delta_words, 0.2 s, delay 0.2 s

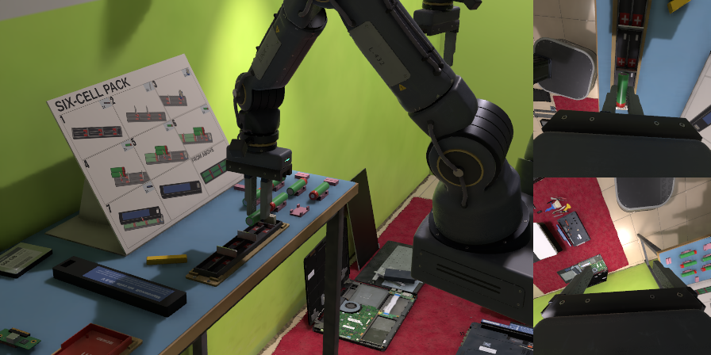R 357 392 1630, 0 100 0, -70 0 -72, 110. L -16 579 1286, -1 100 -3, -88 0 48, 17. Base. Camera 637, 0 37 93, 100 0 0

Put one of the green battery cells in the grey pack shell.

R right 0 tipaway 0 L left 53 near 75 tipnear 2 tipleft 1 close 17 B500500500
